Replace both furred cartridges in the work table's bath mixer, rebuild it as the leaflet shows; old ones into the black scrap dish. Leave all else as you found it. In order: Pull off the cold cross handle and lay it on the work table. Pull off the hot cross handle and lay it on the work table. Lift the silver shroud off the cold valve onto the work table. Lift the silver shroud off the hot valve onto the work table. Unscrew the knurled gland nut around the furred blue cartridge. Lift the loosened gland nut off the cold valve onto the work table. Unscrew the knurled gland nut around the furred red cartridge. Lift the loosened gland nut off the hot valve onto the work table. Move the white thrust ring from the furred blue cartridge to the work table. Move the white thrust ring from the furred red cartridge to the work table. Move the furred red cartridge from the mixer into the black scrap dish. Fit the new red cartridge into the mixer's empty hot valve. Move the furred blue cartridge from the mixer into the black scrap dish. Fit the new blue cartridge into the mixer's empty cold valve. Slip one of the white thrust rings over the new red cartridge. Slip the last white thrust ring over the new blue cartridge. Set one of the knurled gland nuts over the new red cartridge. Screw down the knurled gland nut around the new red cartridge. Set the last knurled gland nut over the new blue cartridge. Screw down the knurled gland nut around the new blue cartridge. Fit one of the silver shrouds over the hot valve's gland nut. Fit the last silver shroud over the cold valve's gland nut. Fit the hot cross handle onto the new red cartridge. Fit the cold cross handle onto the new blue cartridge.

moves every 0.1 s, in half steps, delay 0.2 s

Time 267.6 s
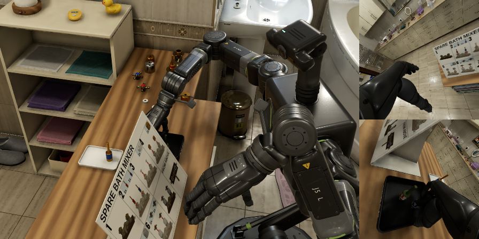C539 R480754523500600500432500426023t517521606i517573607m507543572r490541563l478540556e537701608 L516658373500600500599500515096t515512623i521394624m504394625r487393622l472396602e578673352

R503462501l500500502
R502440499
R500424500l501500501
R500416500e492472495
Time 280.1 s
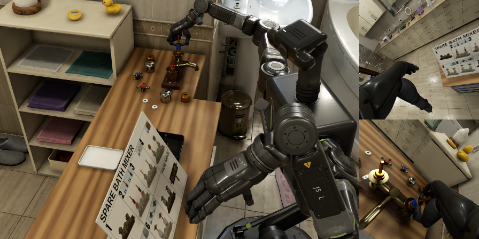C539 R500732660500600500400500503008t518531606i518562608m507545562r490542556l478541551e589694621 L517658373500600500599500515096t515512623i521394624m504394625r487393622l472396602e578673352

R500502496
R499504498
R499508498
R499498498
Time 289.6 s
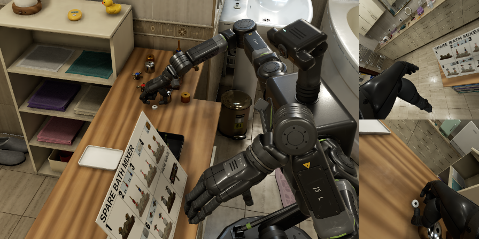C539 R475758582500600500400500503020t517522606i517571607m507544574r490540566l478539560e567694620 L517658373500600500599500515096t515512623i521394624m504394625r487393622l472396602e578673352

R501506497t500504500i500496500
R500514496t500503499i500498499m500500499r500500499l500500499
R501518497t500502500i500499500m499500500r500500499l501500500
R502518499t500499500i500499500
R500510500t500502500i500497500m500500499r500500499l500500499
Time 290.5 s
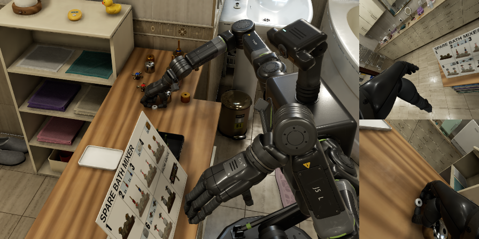C539 R475762582500600500400500503015t517525606i517568608m507544574r490540566l479539560e566695620 L517658373500600500599500515096t515512623i521394624m504394625r487393622l472396602e578673352

Rt501503500i501495500l500500501
Rt501504500
Ri500495500
Rt500501500i500499500
Rt500502499i501496498m500500499r500500499l501500499
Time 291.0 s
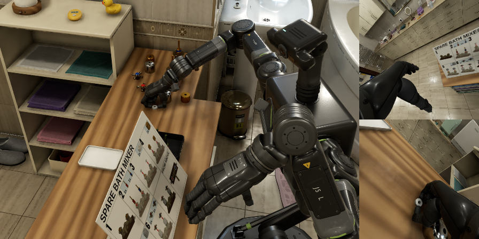C539 R475762582500600500400500503010t518529606i518563608m506544574r490540566l478539560e566695620 L517658373500600500599500515096t515512623i521394624m504394625r487393622l472396602e578673352

Rt500506497i501492496m500500497r500500497l501500497
Rt501509496i502490495
R500496500m500500497r500500497l501500497
R500486500t501511496i502488495m500500497r500500497l501500497
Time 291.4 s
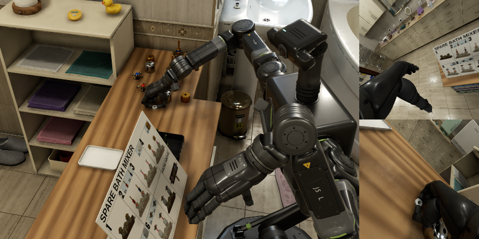C539 R475762582500600500400500503008t518530606i518562608m506544573r490540565l479539559e566695620 L517658373500600500599500515096t515512623i521394624m504394625r487393622l472396602e578673352

R500470500m500500497r500500497
R502444499m500500497r500500497l500500498
R501424502
R508422518t500511494m500500497r500501497l500500498
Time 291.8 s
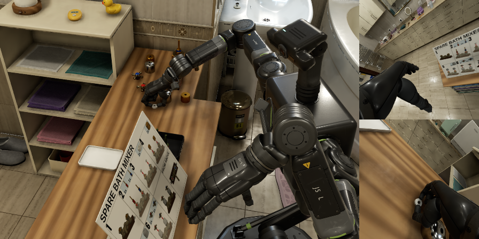C539 R475759582500600500400500503008t518530607i518562608m506544569r490540561l480539555e567694620 L517658373500600500599500515096t515512623i521394624m504394625r487393622l472396602e578673352

R516430539499500498500e536496506
R527436565m500500497l500501498e551496504
R534440580e560496504
R538444587i502488493m500501498r499501499l500501499
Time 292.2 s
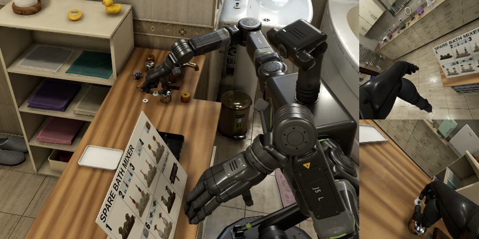C539 R477744586500600500400500503008t518530607i518562609m506544565r490541558l479539553e572693621 L517658373500600500599500515096t515512623i521394624m504394625r487393622l472396602e578673352

R539444589
R538444587
R535442586r500501499l500501499
R532452581
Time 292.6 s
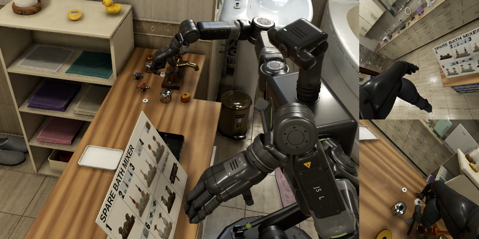C539 R485732604500600500400500503008t518530607i518562609m506545563r490541557l478540552e585692621 L517658373500600500599500515096t515512623i521394624m504394625r487393622l472396602e578673352

R532462577
R523482554
R513496534
R506504515
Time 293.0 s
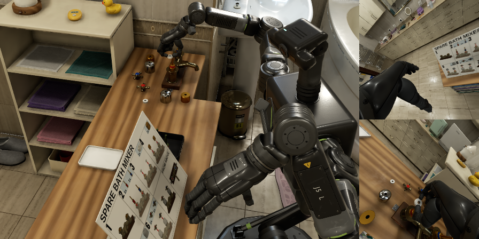C539 R492722621500600500400500503008t518530607i518562609m506545563r490542556l478541551e591691620 L517658373500600500599500515096t515512623i521394624m504394625r487393622l472396602e578673352

hold
hold
hold
hold
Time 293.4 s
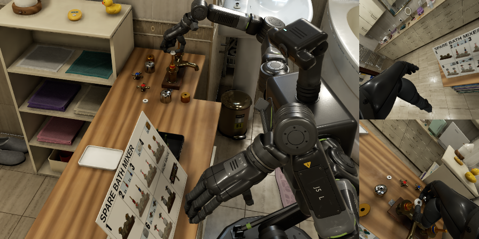C539 R494722626500600500400500503008t518530607i518562609m506545563r490542556l478541551e593691620 L517658373500600500599500515096t515512623i521394624m504394625r487393622l472396602e578673352

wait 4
R499498498
R498498497
hold
R499498498
hold
hold
R498502501
R496504500
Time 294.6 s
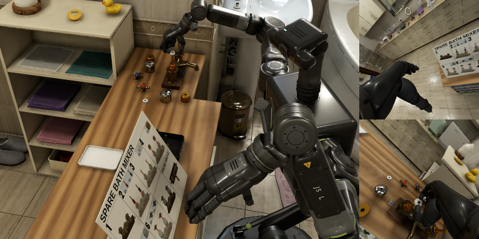C539 R493722626500600500400500503008t518530607i518562609m506545563r490542556l478541551e593691620 L517658373500600500599500515096t515512623i521394624m504394625r487393622l472396602e578673352

R496508500
R496508500
R498508501
R499506498
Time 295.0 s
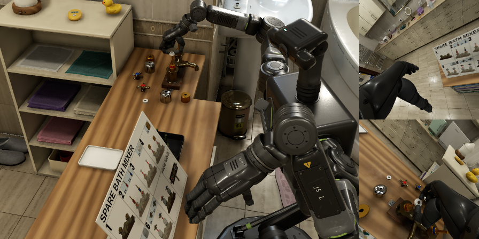C539 R493724626500600500400500503008t518530607i518562609m506545563r490542556l478541551e592691620 L517658373500600500599500515096t515512623i521394624m504394625r487393622l472396602e578673352

R501504497
R502506499t499510495r500501500
R500498500
hold
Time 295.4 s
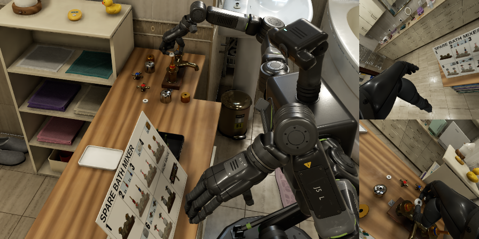C539 R493724626500600500400500503008t518531606i518562609m506545563r490542556l478541551e592691620 L517658373500600500599500515096t515512623i521394624m504394625r487393622l472396602e578673352

hold
hold
hold
hold
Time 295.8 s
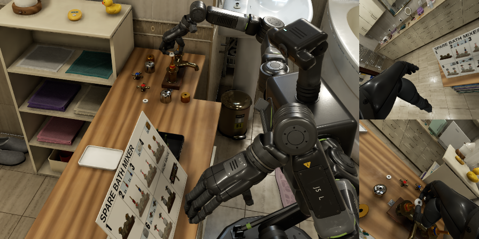C539 R493724626500600500400500503008t517531607i518562609m506545563r490543556l478541551e592691620 L517658373500600500599500515096t515512623i521394624m504394625r487393622l472396602e578673352

R502492499
R502486499
R499488498
hold
hold
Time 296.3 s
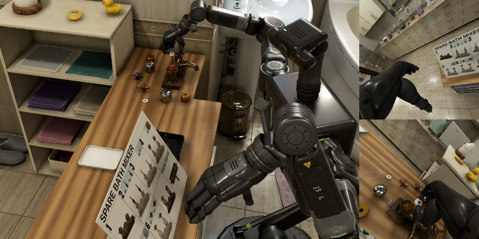C539 R493723626500600500400500503008t517531607i518562609m506545563r490543556l478541551e592691620 L517658373500600500599500515096t515512623i521394624m504394625r487393622l472396602e578673352

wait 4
R502500499
R502504499
R502506499
R502506499
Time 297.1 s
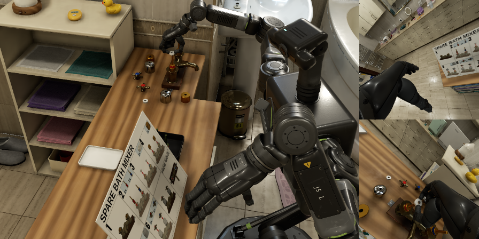C539 R493723626500600500400500503008t517531607i518562609m506545563r490543556l478541551e592691620 L517658373500600500599500515096t515512623i521394624m504394625r487393622l472396602e578673352

R502506499
R499504498
R499504498
R499506498
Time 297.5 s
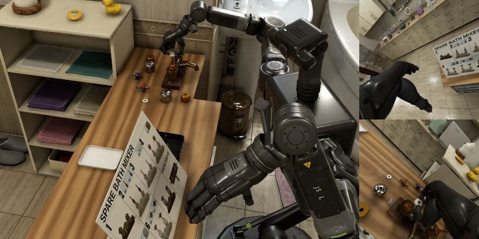C539 R493725626500600500400500503008t517531607i518562609m506545563r490543556l478541551e593691620 L517658373500600500599500515096t515512623i521394624m504394625r487393622l472396602e578673352

R500508500
R500508500
R500508500
R499510498501500502500
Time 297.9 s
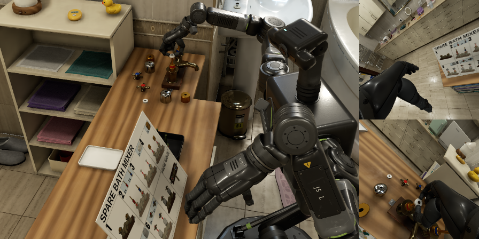C539 R493726626500600500400500503008t517531607i518562609m506545563r490543556l478541551e593691620 L517658373500600500599500515096t515512623i521394624m504394625r487393622l472396602e578673352

R499510498
R501510497
R499508498
R499510498
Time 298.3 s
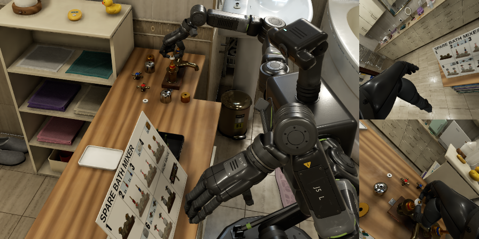C539 R493729626500600500400500503008t517531607i518562609m506545563r490543556l478541551e594691620 L517658373500600500599500515096t515512623i521394624m504394625r487393622l472396602e578673352

R499510498
R500510500
R500508500
R500508500
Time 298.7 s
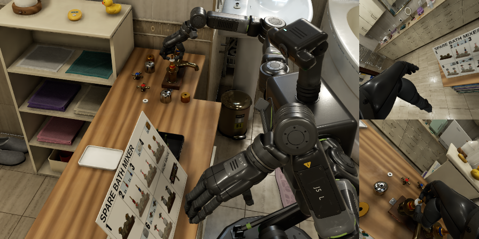C539 R493731626500600500400500503008t517531607i518562609m506545563r490543556l478541551e594691620 L517658373500600500599500515096t515512623i521394624m504394625r487393622l472396602e578673352

R499510498
R499510498
R499510498
R500510500
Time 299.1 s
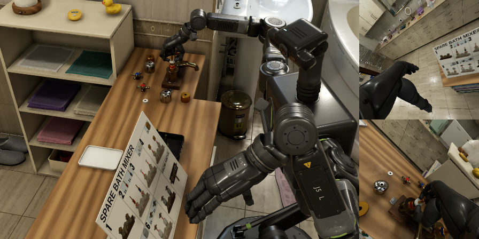C539 R493733626500600500400500503008t517531607i518562609m506545563r490543556l478541551e594691620 L517658373500600500599500515096t515512623i521394624m504394625r487393622l472396602e578673352

R500510500
R500508500
R499506498
R499498498
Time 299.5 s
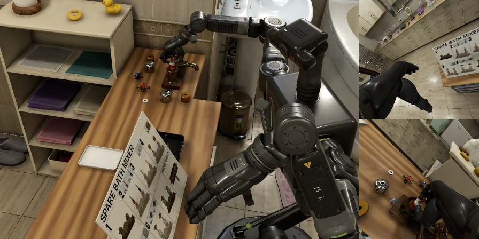C539 R493736626500600500400500503008t517531607i518562609m506545563r490543556l478541551e594691620 L517658373500600500599500515096t515512623i521394624m504394625r487393622l472396602e578673352

hold
hold
hold
hold
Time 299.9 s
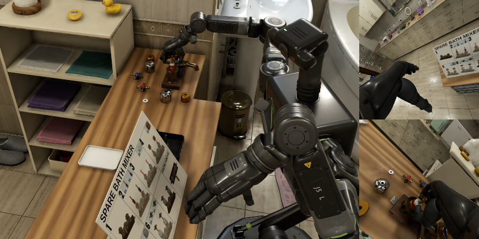C539 R493736626500600500400500503008t517531607i518562609m506545563r490543556l478541551e595691620 L517658373500600500599500515096t515512623i521394624m504394625r487393622l472396602e578673352

hold
Rt501508496i502490494
Rt500503499i501496498
Rt500499500i500501500
hold
Rt500498500i500502500
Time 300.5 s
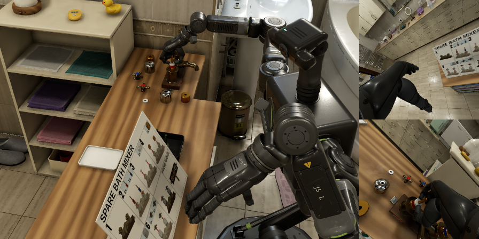C539 R493736626500600500400500503008t517530607i518562608m506545563r490543556l478541551e595691620 L517658373500600500599500515096t515512623i521394624m504394625r487393622l472396602e578673352

Rt500497500i500503500
Rt499494501i499506500m500500501r500500501l500500501
Rt499492501i499507499m500499505r500497503l500499503
Rt500496499m500498507r500498506l501497504
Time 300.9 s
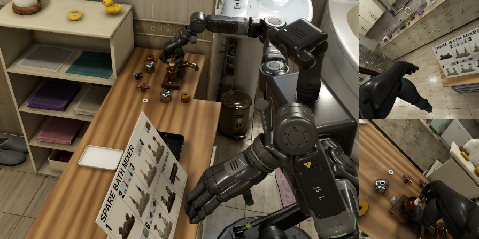C539 R493736626500600500400500503012t517528607i518565609m506545563r490543556l478541551e595691620 L517658373500600500599500515096t515512623i521394624m504394625r487393622l472396602e578673352

Rm500499507r500499504l501498505
Rm500500506r500500503l500500503
Rr500500502l500500502
Rr500500502l500500502
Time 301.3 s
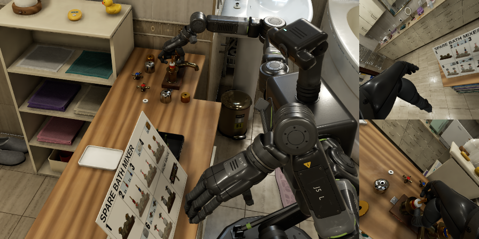C539 R493736626500600500400500503020t517522606i517571608m506543570r490541561l479539555e594691620 L517658373500600500599500515096t515512623i521394624m504394625r487393622l472396602e578673352

R500488500m500500501r500500502
R500474500r500500502l501500502
R499452498r500500502
R500434496
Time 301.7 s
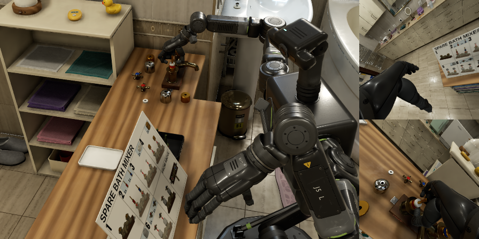C539 R493735626500600500400500503021t517522606i517571608m506543573r490541564l478539558e594691620 L517658373500600500599500515096t515512623i521394624m504394625r487393622l472396602e578673352

R494438490l500500501
R483456480
R470488465
R458518448
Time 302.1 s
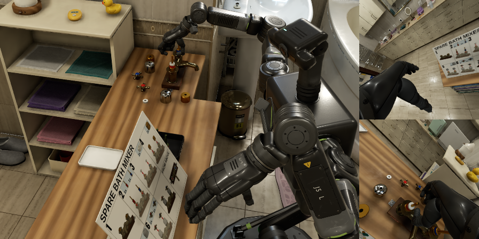C539 R493724625500600500400500503020t517522606i517571608m506543574r490541565l479539559e593690620 L517658373500600500599500515096t515512623i521394624m504394625r487393622l472396602e578673352

R449542437
R444552433
R443556431
R443558431
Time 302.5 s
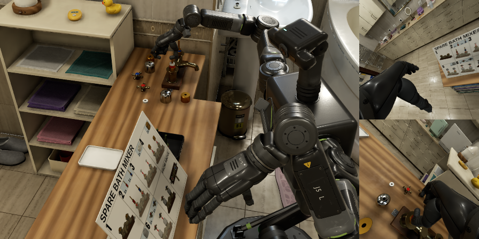C539 R484726616500600500400500503020t517522606i517571608m506543574r490541566l479539560e585690621 L517658373500600500599500515096t515512623i521394624m504394625r487393622l472396602e578673352

R443558431
R447558434
R457554447
R469550463
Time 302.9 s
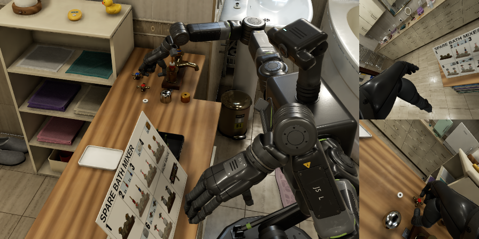C539 R472739601500600500400500503020t517522606i517571608m506543574r490541566l479539560e573692621 L517658373500600500599500515096t515512623i521394624m504394625r487393622l472396602e578673352

R486552480
R495552491
R502544499
R502530499
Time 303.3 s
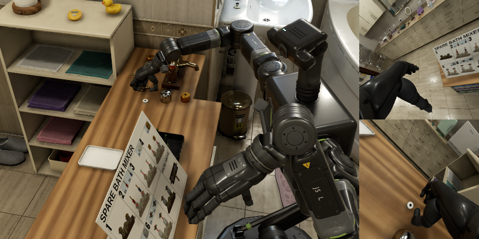C539 R465751593500600500400500503020t517522606i517571608m506543574r490541566l479539560e563695619 L516658373500600500599500515096t515512623i521394624m504394625r487393622l472396602e578673352

R502514499
hold
hold
R501498502
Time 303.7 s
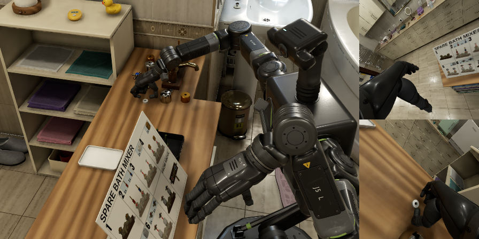C539 R465758592500600500400500503020t517522606i517571608m506543574r490541566l479539560e562696619 L517658373500600500599500515096t515512623i521394624m504394625r487393622l472396602e578673352

hold
hold
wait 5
R500506500t500504500i500496500
R499514498t500503500i500497499l500500499
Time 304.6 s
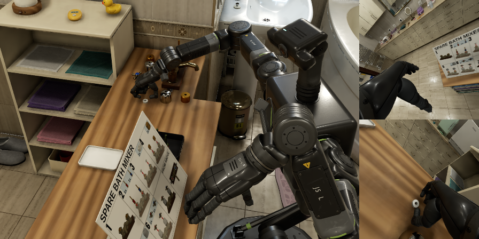C539 R465758593500600500400500503020t517522606i517571608m506543574r490541566l479539560e562696619 L517658373500600500599500515096t515512623i521394624m504394625r487393622l472396602e578673352

R501518497t500501500i500498500l501500500
R501516497t500500499i500498500
R500508500t500504499i501494499m500500498r500500498l500500498
R500502500t500501500i500499500m500500501r500499500l499500500
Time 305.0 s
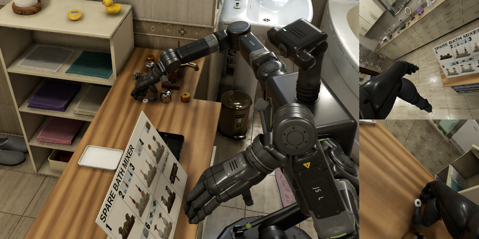C539 R465761592500600500400500503017t517525606i517569607m506543574r490541566l479539559e562696619 L517658373500600500599500515096t515512623i521394624m504394625r487393622l472396602e578673352

Rt500504500i500497499m500500499l500500499
Rt500500501i499502501m500500501l500500501
Rt500501501i500498501r500500501
Rt501503501i501496501
Rt501504500i501495500
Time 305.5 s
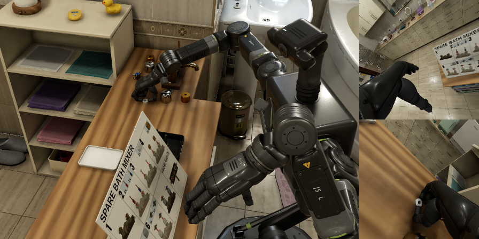C539 R465762592500600500400500503011t517528606i518565607m506543573r490540565l479539559e562696619 L517658373500600500599500515096t515512623i521394624m504394625r487393622l472396602e578673352

Rt501504500i501495500
Rt500503498i500497498r500500499
Rt500507496i501493495m500500497r500500497l501501498
R502496499t501510495i502490494
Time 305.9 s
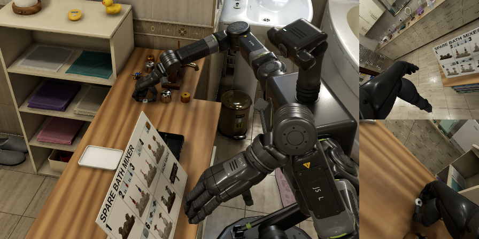C539 R465762592500600500400500503008t518529607i518562609m506543574r490540566l478539559e562696619 L517658373500600500599500515096t515512623i521394624m504394625r487393622l472396602e578673352

R500486500m500500497r500500497l501501497
R500470500t501511496i502489495m500500497r500500497
R502444503m500500497r500500497l500500498
R509424511m500500497r500500497l500500498
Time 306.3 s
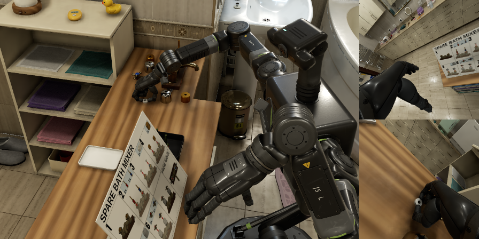C539 R465761592500600500400500503007t518530606i518562608m507543571r490540563l479540557e562696619 L517658373500600500599500515096t515512623i521394624m504394625r487393622l472396602e578673352

R520420534
R531426556m500500497r500501497l500501498
R541430573
R543430577i502488494m500500497l500501498e552492506
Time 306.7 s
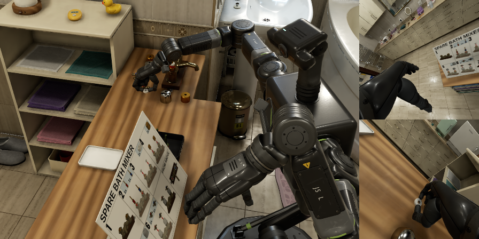C539 R467748595500600500400500503007t518531607i518562608m507543567r490540560l479540554e566694620 L517658373500600500599500515096t515512623i521394624m504394625r487393622l472396602e578673352

R543430579m500501498r499501498l500501498e549500504
R543432579
R545436583
R547442586t500511495m500501499r500502499
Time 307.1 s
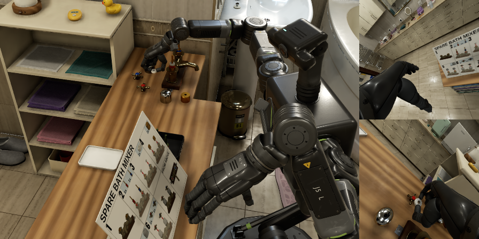C539 R475733612499600500400499503007t518531607i519562608m507544564r490541557l478542552e577692621 L517658373500600500599500515096t515512623i521394624m504394625r487393622l472396602e578673352

R549458590
R552476595
R553494597
R552502599
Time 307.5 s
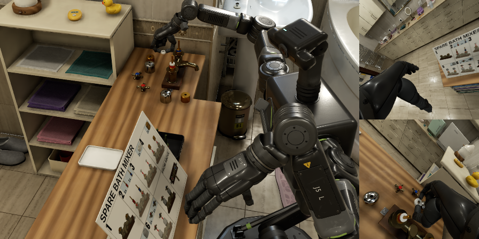C539 R485722630499600500400499503008t518531607i519562608m507545563r490543556l478542551e584691621 L517658373500600500599500515096t515512623i521394624m504394625r487393622l472396602e578673352

R550504591
R544504581
R532502558
R519500535
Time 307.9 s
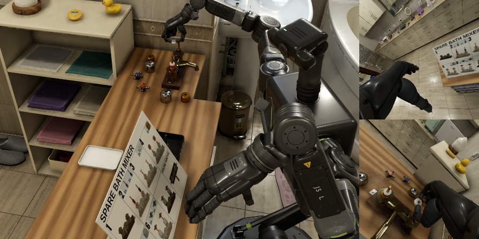C539 R496722651500600500400500503008t518531607i519562608m507545563r490543556l478542551e588691621 L517658373500600500599500515096t515512623i521394624m504394625r487393622l472396602e578673352

R509498515
hold
hold
hold
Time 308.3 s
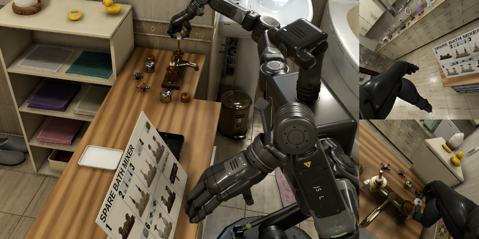C539 R501722660500600500400500503008t518531607i519562608m507545563r490543556l478542551e588691621 L517658373500600500599500515096t515512623i521394624m504394625r487393622l472396602e578673352

R499498498
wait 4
R498496497
hold
hold
hold
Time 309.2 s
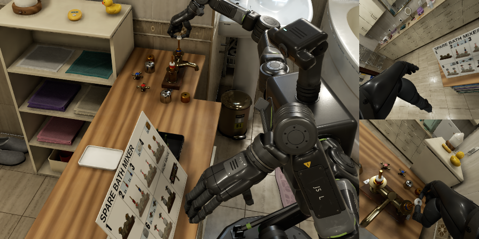C539 R501722660500600500400500503008t518531607i519562608m507545563r490543556l478542551e588691621 L517658373500600500599500515096t515512623i521394624m504394625r487393622l472396602e578673352

R499500498
R497502502
R497506502
R497508502
R497506499
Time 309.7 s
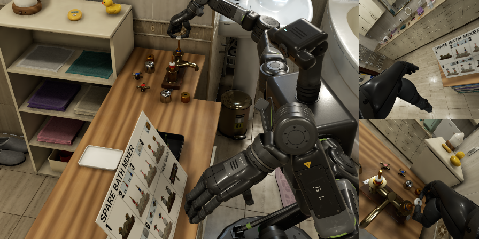C539 R500723660500600500400500503008t518531607i519562608m507545563r490543556l478542551e587691621 L517658373500600500599500515096t515512623i521394624m504394625r487393622l472396602e578673352

R499504498
R501504497
R501504497
R501506497
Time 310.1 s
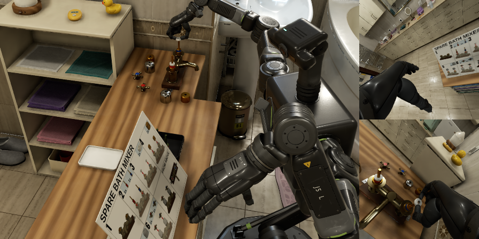C539 R500725661500600500400500503008t518531607i519562608m507545563r490543556l478542551e587691621 L517658373500600500599500515096t515512623i521394624m504394625r487393622l472396602e578673352

R499498498
R500496500
hold
hold
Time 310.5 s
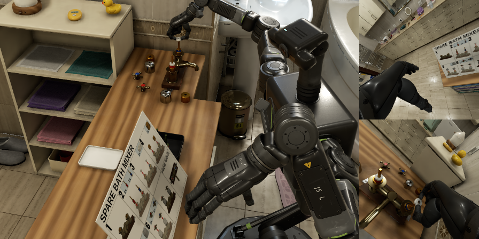C539 R500725660500600500400500503008t518531607i519562608m507545563r490543556l478542551e587691621 L517658373500600500599500515096t515512623i521394624m504394625r487393622l472396602e578673352

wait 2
R499492498
R499486498
R499488498
hold
